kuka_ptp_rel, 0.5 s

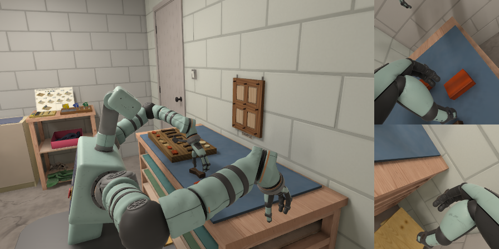R joints 114 116 -88 104 127 -71 17, 497 -458 150, 0 -4 -100, 97 26 -1, 50, tips 13 8 104, 17 70 106, 4 71 105. L joints 118 59 -88 109 123 -51 11, 492 9 89, 0 0 -100, -26 96 0, 52, tips 13 -7 104, 18 -72 105, 4 -72 105. Torso joints 139. Base. Camera 58 -887 568, 37 89 -27, 92 -40 -3

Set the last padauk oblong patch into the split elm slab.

R: PTP_REL {A1 -0.03, A2 -0.02, A3 -0.02, A4 0.07, A5 -0.08, A6 0.06, A7 0.06}
R: GRIP(50.3)
L: PTP_REL {A1 -1.73, A2 -6.70, A3 -0.34, A4 -2.57, A5 -2.79, A6 2.45, A7 -1.56}
L: GRIP(51.9)
